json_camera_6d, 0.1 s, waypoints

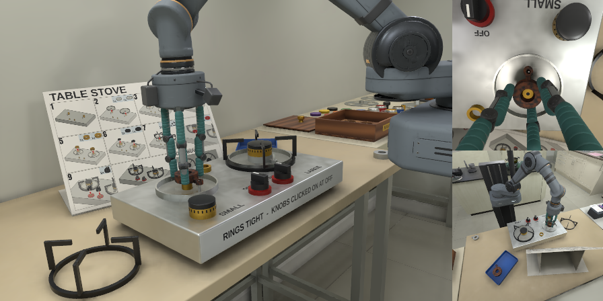R -81 44 778, 5 96 27, 2 27 -96, 45. Camera 356, -5 -96 -27
{"arm": {"position": [-0.081, 0.044, 0.778], "rotation": [0.999, -0.053, 0.003, 0.017, 0.267, -0.963], "gripper": 0.045}}

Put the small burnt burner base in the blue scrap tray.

{"arm": {"position": [-0.079, 0.018, 0.778], "rotation": [0.999, -0.049, -0.011, 0.003, 0.271, -0.963], "gripper": 0.036}}
